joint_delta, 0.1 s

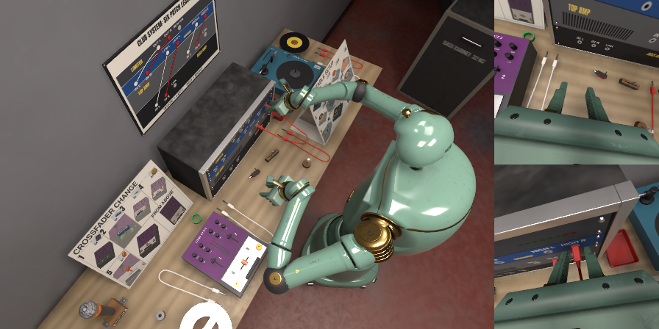R joints 74 28 -61 98 68 -104 89, 629 -139 214, 68 0 -73, -1 -100 -1, 30. L joints 65 52 -64 139 79 -116 112, 449 197 176, 62 -1 -78, -2 -100 0, 36. Torso joints 353. Base. Camera 259 631 1298, 25 -39 -89, -84 -54 0

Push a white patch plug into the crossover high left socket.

R505506503526520472523500 L500500500501500499501500
